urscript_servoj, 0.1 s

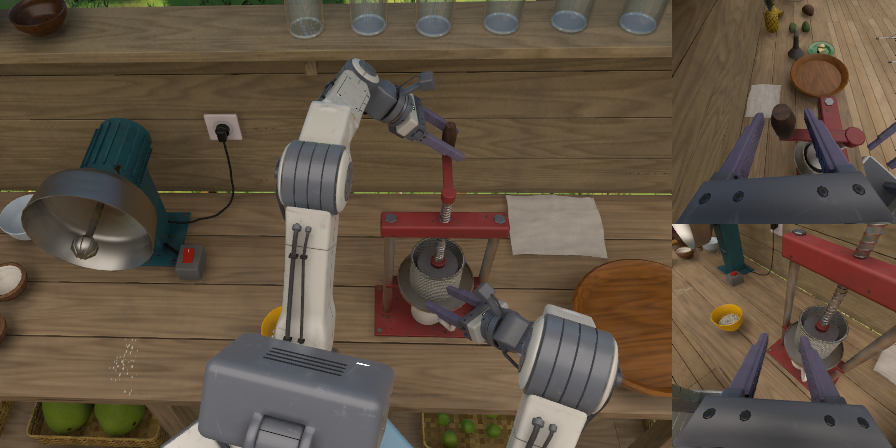R joints -29 33 122 103 49 28, 601 198 291, 2 85 -53, 100 -2 0, 44. L joints 40 23 88 54 66 82, 772 363 474, 62 -45 -64, -59 -81 0, 56. Torso joints 875. Camera 116 -162 1292, 35 50 -79, 78 -62 -5
servoj([-0.5068, 0.5820, 2.1351, 1.8026, 0.8559, 0.4905]) # right
rq_move(116) # right
servoj([0.7006, 0.4077, 1.5330, 0.9468, 1.1604, 1.4261]) # left
rq_move(76) # left
set_torso([0.875])

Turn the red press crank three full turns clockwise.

servoj([0.7241, 0.3769, 1.5298, 0.9353, 1.1801, 1.4561]) # left
